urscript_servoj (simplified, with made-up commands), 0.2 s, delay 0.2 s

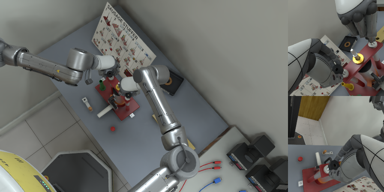R joints 67 29 -68 83 107 -73 -71, 585 11 287, 0 0 -100, -64 77 0, 12, tips 15 31 134, 16 70 135, 7 48 68, -11 46 60. L joints 38 48 -58 118 30 -66 49, 603 145 287, 0 0 -100, -91 42 0, 22, tips 15 -31 134, 26 -69 135, 7 -69 135, -12 -47 60. Torso joints 911. Base. Camera 324 -217 1340, 27 15 -95, 65 -76 7
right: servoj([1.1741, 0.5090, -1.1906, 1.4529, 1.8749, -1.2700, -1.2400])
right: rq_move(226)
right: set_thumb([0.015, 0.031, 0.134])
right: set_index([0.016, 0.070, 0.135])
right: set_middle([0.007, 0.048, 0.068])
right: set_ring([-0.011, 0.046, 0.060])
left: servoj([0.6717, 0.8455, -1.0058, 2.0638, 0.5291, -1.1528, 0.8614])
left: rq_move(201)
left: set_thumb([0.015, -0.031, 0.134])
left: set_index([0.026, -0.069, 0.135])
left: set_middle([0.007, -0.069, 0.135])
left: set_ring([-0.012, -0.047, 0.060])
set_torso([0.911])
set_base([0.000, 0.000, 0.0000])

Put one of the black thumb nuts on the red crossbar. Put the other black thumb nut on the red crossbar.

right: servoj([1.1798, 0.5027, -1.2119, 1.4452, 1.8776, -1.2496, -1.2471])
right: rq_move(255)
right: set_thumb([0.014, 0.052, 0.127])
right: set_index([0.020, 0.049, 0.128])
left: servoj([0.6643, 0.8327, -1.0098, 2.0430, 0.5139, -1.1364, 0.8593])
left: rq_move(237)
left: set_thumb([0.015, -0.051, 0.128])
left: set_index([0.024, -0.057, 0.131])
left: set_middle([0.006, -0.060, 0.132])
set_base([0.000, 0.000, -0.0002])
